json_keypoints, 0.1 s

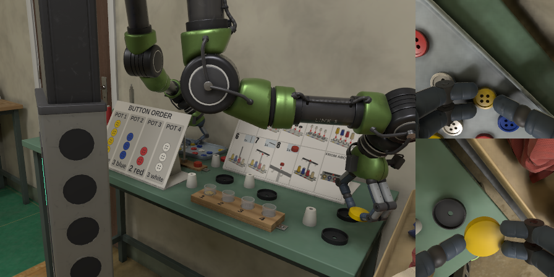R 402 -364 93, 0 -4 -100, -17 -98 4, 33, tips 0 -27 129, 12 23 130, -12 23 130. L 411 485 5, -4 2 -100, 91 -42 -4, 15, tips 0 17 129, 12 -15 130, -12 -15 131. Base. Camera -186 -779 429, 45 85 -27, 89 -46 3
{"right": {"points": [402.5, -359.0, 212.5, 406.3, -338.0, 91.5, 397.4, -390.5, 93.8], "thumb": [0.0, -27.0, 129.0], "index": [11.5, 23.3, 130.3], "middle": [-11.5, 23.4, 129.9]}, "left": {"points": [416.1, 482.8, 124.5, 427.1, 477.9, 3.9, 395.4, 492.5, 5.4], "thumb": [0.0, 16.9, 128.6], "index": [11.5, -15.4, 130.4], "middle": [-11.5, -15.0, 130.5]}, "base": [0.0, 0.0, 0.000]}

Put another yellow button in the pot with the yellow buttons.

{"right": {"points": [402.6, -359.0, 212.7, 405.2, -345.4, 92.0, 398.8, -382.9, 93.7], "thumb": [0.0, -22.8, 127.7], "index": [11.5, 18.6, 128.6], "middle": [-11.5, 18.2, 127.6]}, "left": {"points": [415.3, 482.7, 126.8, 423.7, 478.8, 6.2, 396.6, 491.3, 7.6], "thumb": [0.0, 13.7, 127.4], "index": [11.5, -13.4, 129.1], "middle": [-11.5, -12.0, 129.5]}, "base": [0.1, 0.1, 0.000]}
